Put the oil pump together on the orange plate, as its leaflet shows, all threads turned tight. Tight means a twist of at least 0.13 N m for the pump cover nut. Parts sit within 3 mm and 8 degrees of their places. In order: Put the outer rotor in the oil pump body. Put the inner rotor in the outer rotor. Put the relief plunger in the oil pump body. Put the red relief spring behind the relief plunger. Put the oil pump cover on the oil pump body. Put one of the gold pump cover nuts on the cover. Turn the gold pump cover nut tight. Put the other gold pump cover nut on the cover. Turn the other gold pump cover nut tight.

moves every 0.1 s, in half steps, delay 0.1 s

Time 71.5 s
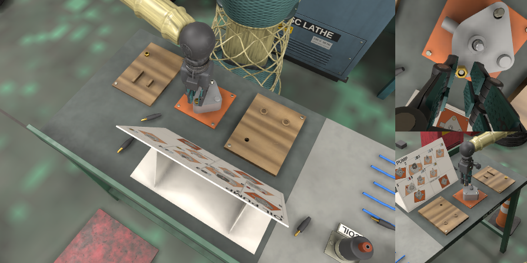C563 R501682376500600500599500484021e416614460

R500518500500466500500
R500508500500488500479
hold
hold
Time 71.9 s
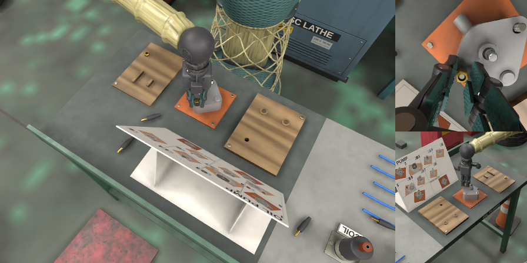C563 R501685376500600500600500500013e415616459

hold
R500498500500512500500
R500498500500550500500e502496499
R500498500501586502500
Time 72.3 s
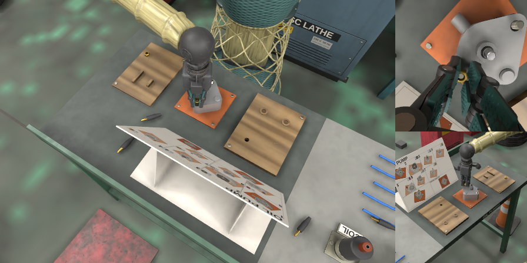C563 R501685376500600500599500484013e415616459

R500498500500604500500
R500498500500608500500
R500498500501608502500
R500498500501606502500e507480501
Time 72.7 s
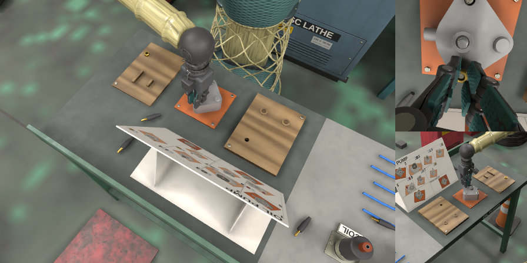C563 R501685376500600501559501419013e417611460

R500498500499606503500
R500500500498608501500
R500500500498608501500
R500500500500608500500
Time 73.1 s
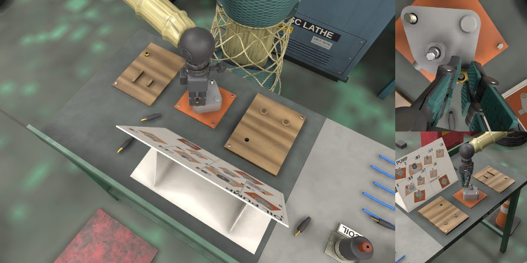C563 R501685376500600501484501401013e419606461

R500500500501608502500
R500500500501606502500
R500500500499608503500
R500500500498606501500
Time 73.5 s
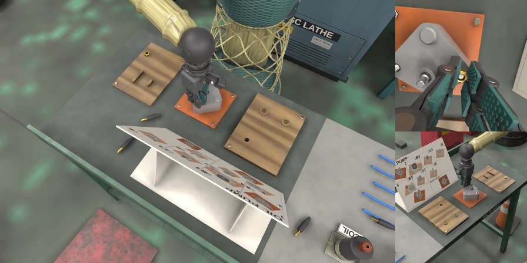C563 R501685376500600501418500443013e422599461

R500500500498606501500
R500500500500608500500
R500500500501608502500e519468503
R500500500501606502500
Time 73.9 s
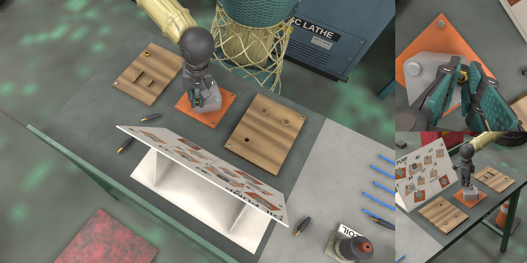C563 R501685376500600501402500518013e426592462

R500500500501606502500
R500500500499608503500
R500500500499610503500
R500500500500610500500
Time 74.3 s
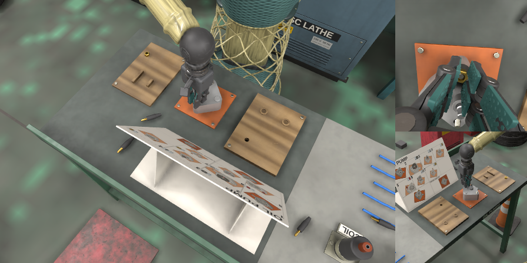C563 R501685376500600501445499583013e432583463

R500500500500610500500
R500500500501612502500
R500500500501616502500
R500500500499606503500
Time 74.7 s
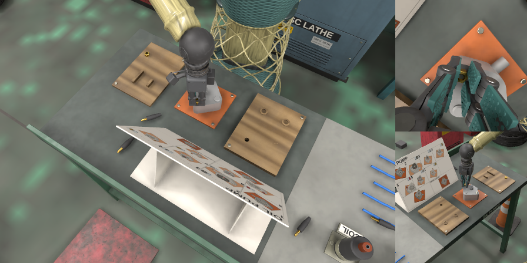C563 R501686376501600501525499597013e441573464

R500500500499564503500
R500500500501522502500
hold
R500498500500500500500
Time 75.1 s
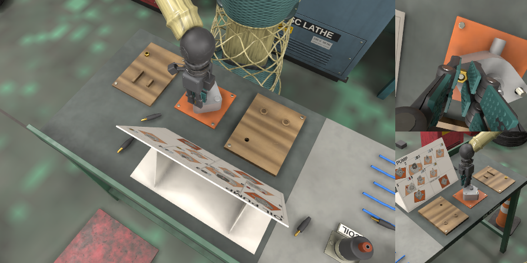C563 R501686376500600501551500586013e445569464

R500498500500500500510
R500498500500500500508
hold
hold
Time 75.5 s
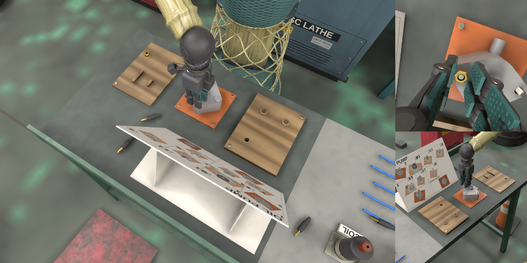C563 R501685376500600501551499586021e445569464

R500496500500496500500
R500484500500486500500
R500474500500470500500
R501480502500434500500
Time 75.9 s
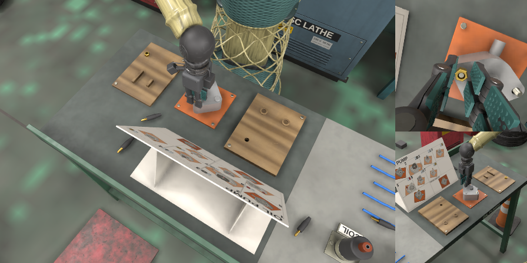C563 R501682376500600501541500591021e443569465

R503494501500402500500
R500502500502388499500
R500502500502386499500
R500500500500386500500
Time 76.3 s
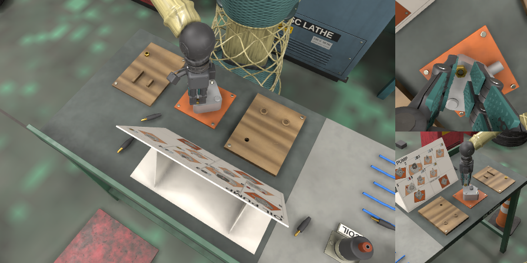C563 R501682376500600501466499594021e434579465

R502500499500388500500
R502500499500390500500e465548494
R500500500500390500500
R501500502502392499500
